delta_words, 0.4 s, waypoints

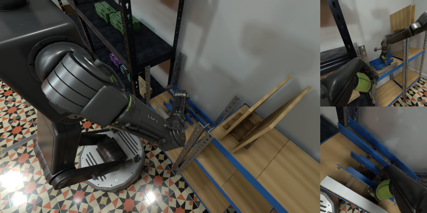R 144 790 481, -30 92 -23, 74 38 56, 0, tips 15 34 124, 17 51 125, 7 43 66, -10 40 59, -21 39 54. L -220 604 510, 47 81 -34, -86 34 -37, 0, tips 14 -42 123, 22 -51 125, 4 -49 125, -12 -51 122, -28 -53 110. Base. Camera 828, 4 83 56, 100 -5 0

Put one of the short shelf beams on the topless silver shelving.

R up 34 away 7 tipnear 1 cw 4 tipleft 1 open 1t501507498i501495498m500502497r500501498l500502497 L right 0t501498500i500502500m500500500r500499500 B500500500
